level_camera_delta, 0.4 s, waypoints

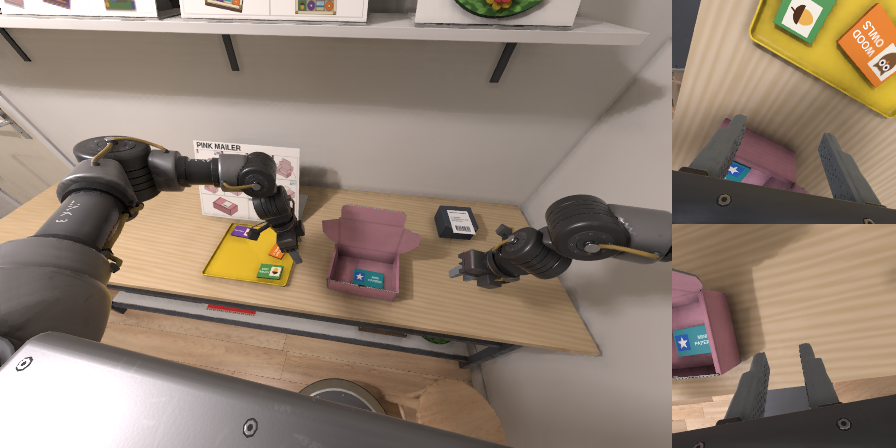R 330 537 290, -14 95 29, 97 20 -15, 29. L -119 578 401, 17 99 3, -14 0 99, 69. Base. Head 11 49. Camera 699, 0 75 66, 100 0 0

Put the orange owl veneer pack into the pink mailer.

R500500500 L456514540500441500500
